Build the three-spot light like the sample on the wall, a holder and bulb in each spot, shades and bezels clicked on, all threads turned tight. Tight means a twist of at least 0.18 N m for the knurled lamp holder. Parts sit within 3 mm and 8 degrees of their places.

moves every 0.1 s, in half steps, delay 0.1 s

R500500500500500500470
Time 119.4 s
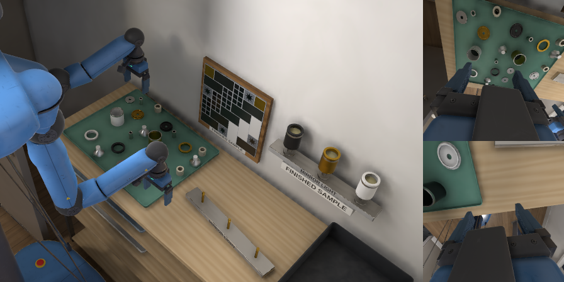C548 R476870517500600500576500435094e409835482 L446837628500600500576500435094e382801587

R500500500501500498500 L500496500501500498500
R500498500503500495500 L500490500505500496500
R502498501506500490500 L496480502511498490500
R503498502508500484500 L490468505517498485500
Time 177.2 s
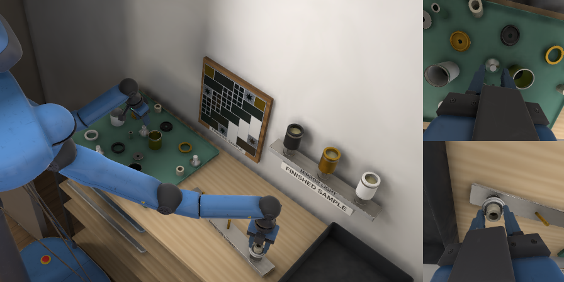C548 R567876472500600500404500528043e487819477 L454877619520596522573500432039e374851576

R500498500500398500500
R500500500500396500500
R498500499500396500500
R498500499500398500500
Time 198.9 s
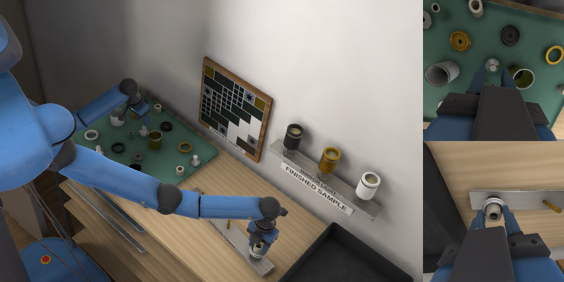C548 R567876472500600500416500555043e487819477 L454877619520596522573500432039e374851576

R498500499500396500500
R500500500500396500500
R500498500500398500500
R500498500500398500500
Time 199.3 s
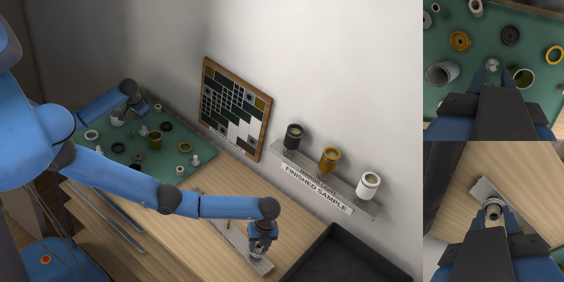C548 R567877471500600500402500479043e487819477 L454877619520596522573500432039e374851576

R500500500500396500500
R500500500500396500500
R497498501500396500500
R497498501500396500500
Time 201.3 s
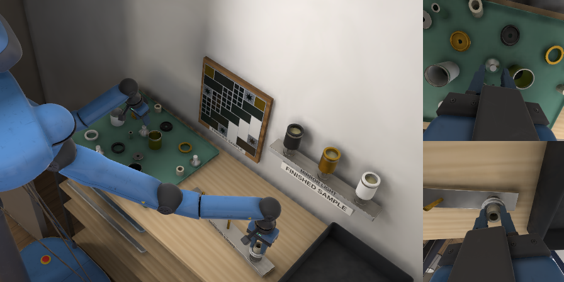C548 R567877471500600500578501438031e488818477 L454877619520596522573500432039e374851576

R500500500500594500500
R500502500500596500500
R500502500500596500500
R500502500500596500500
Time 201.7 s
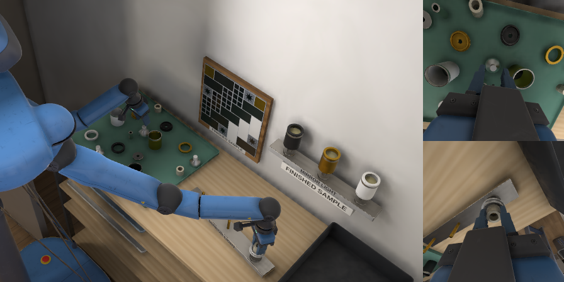C548 R567877471500600500520500402031e488819477 L453877619520596522573500432039e374851576

R500504500500596500500
R500504500500596500500
R500504500500596500500
R500504500500598500500
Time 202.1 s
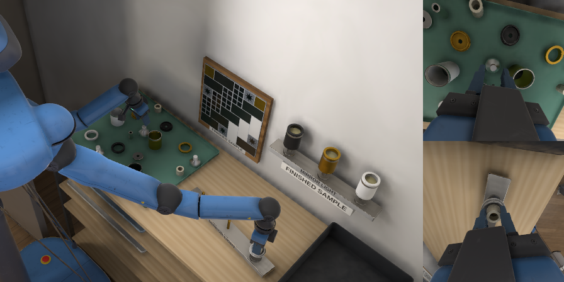C548 R567877471500600500450500414031e487819477 L453877619520596522573500432039e374851576

R500506500500598500500
R500506500500596500500
R500506500500596500500
R500508500500598500500
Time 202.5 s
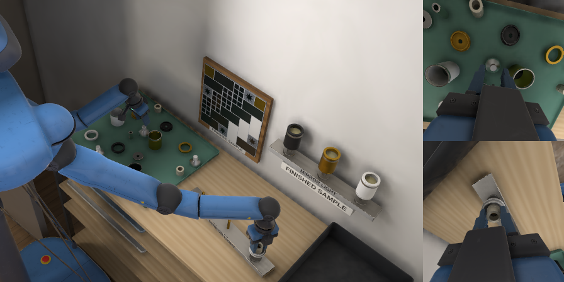C548 R567877471500600500405500470031e487819477 L453877619520596522573500432039e374851576

R500508500500598500500
R500508500500590500500
R500508500500556500500
hold
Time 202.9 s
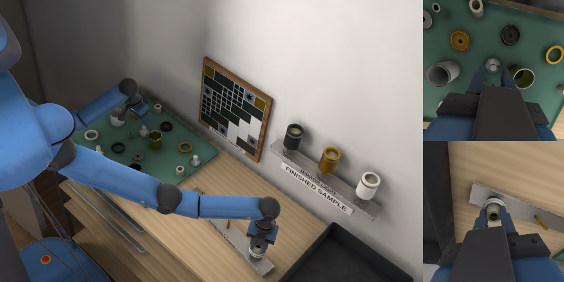C548 R567877471500600500407500536031e488819477 L453877619520596522573500432039e374851576

hold
hold
R500508500500512500500
R500508500500522500500
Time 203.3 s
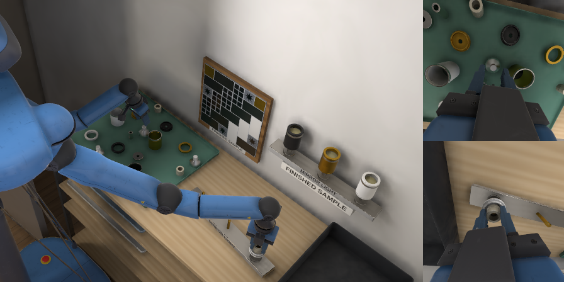C548 R567877471500600500408501539031e488819477 L453877619520596522573500432039e374851576

R500508500500518500500
hold
hold
R500504500500500500500
R500500500500500500515
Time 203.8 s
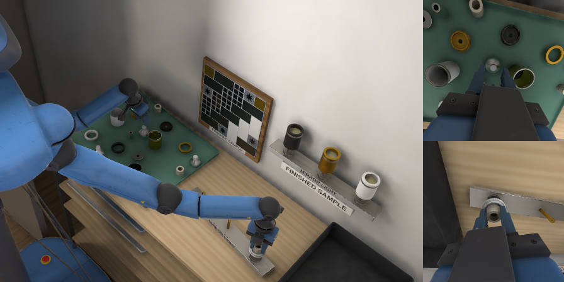C548 R567877471500600500412501548031e488819477 L453877619520596522573500432039e374851576

hold
hold
R500498500
hold
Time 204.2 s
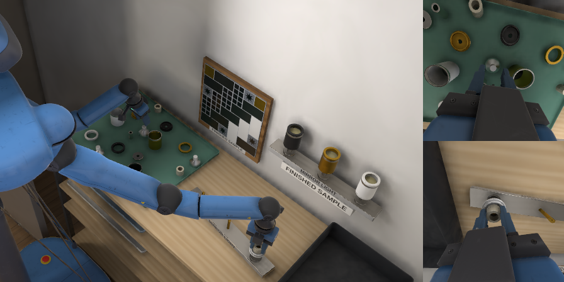C548 R567877471500600500412500548031e487819477 L454877619520596522573500432039e374851576

hold
R500500500500492500500
R500500500500454500500
R498498499500414500500
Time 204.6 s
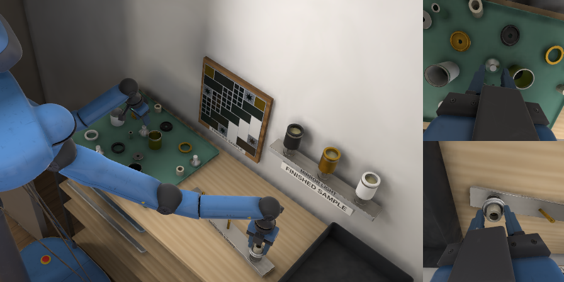C548 R567877472500600500411500546046e487819477 L454877619520596522573500432039e374851576

R498498499500398500500
R500500500500402500500
R500500500500438500500
R500500500500478500500
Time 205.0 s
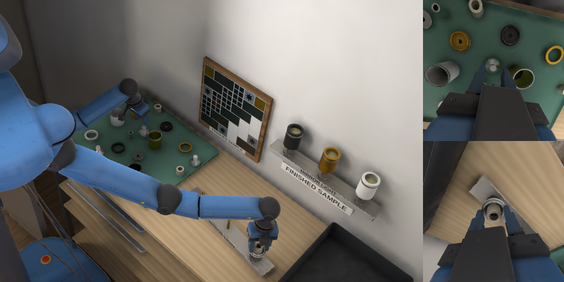C548 R567877471500600500402500478046e487819477 L454877619520596522573500432039e374851576

hold
hold
L500512500
L500526500
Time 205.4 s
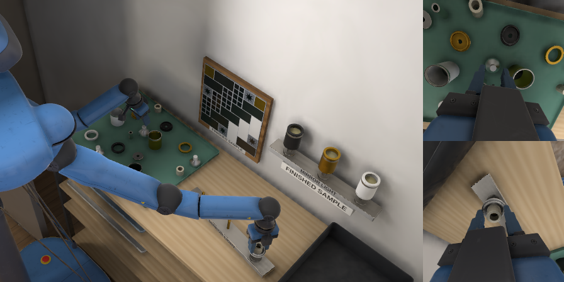C548 R567877471500600500405500469046e487819477 L454877619520596522573500432039e374851576

L500540500
L500544500
L500536500
L500522500
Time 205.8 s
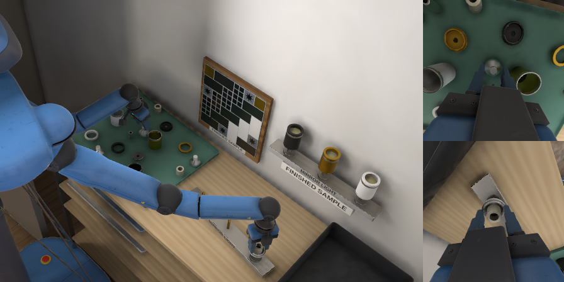C548 R567877471500600500405500469046e487819477 L454885619520596522573500432039e373852575

L498510499
L498502499
hold
hold
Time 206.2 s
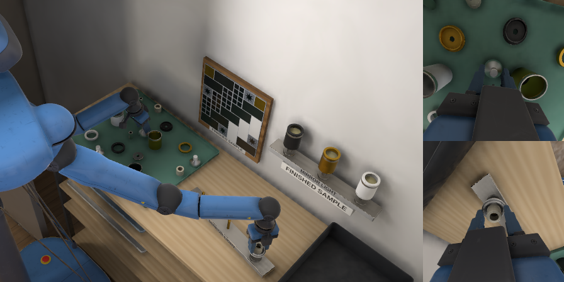C548 R567877471500600500405500469046e487819477 L454888619520596522573500432039e372853574

hold
L500500500500500500474
hold
hold
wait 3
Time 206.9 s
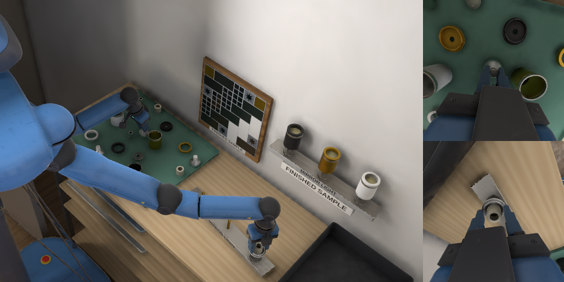C548 R567877471500600500405500469046e487819477 L454888619520596522573500432017e372853574

hold
hold
R499486502 L500484500498500499495
R498472503502498497500 L500470500
R491464511507494493500 L499460497494500494500
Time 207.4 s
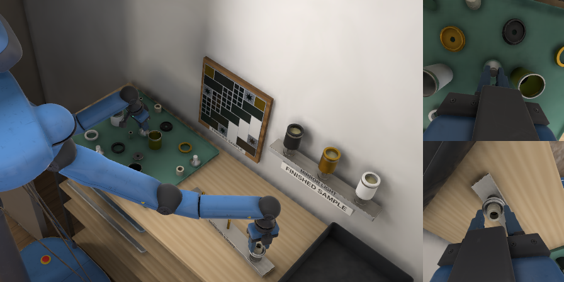C548 R568875472501600500405501469046e487819477 L454886619520596521573499432017e372853575

R480464523513490491500 L499456494488500485500
R469472537517484485500 L498460492481500478500
R459484550518480479500 L498468489476500475500
R451492559520480477500 L495474485475500472500
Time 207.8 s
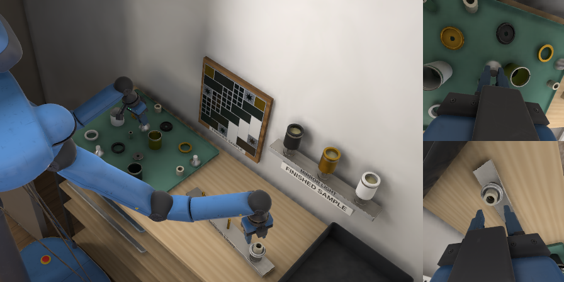C548 R563868478510599511409514461046e481829477 L454877618532594511572483433017e371853576

R447494564521478478524 L494474484473500471500
R442496565524476482500 L492476483473500471500
R440496568524474485500 L492474483475500472500
R436496573525472487500 L489476481475500472500
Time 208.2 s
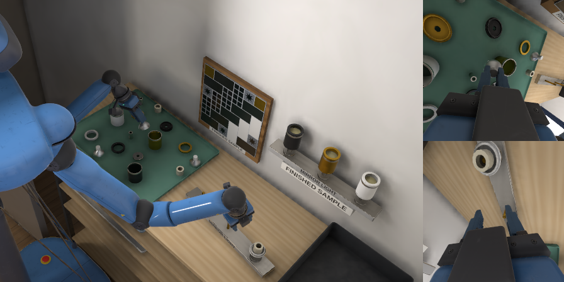C548 R551867492523593529421535450059e467845479 L452872614551586493566456439017e364856578

R434494574525472490500 L489476481473500471500
R431494574525472490500 L487476482473500471500
R431494574525472490500 L487476482473500471500
R431494574526472493500 L486476481475500472500
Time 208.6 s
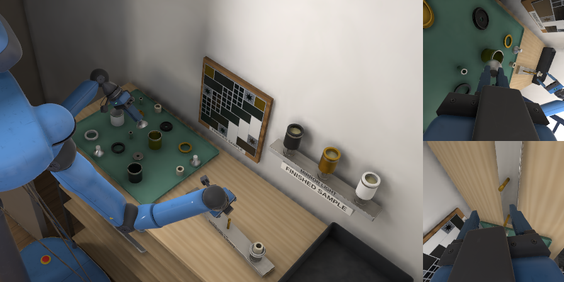C548 R536866508522584550436551443070e454854480 L450866610568570477554432451017e355860577

R431494574528470494500 L486476481476498470500
R428492575527470496500 L487476482475500469500
R426492574527472498500 L486474484473500471500
R425492576528472501500 L485474483475500472500
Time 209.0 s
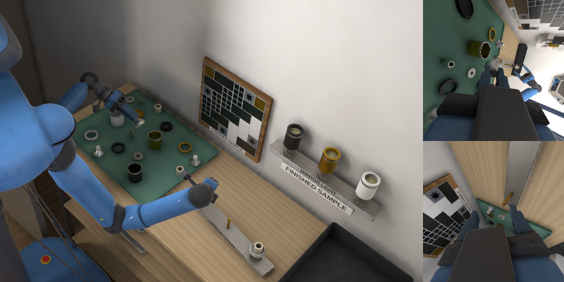C548 R521864524513571569452565442070e444860482 L447861606581547466537413466017e347863574

R425492576527472503500 L483476482475500472500
R425492573529472502500 L482478484473500471500
R423492572529474502500 L482480484473500471500
R425490573529474500500 L484490485477500473500
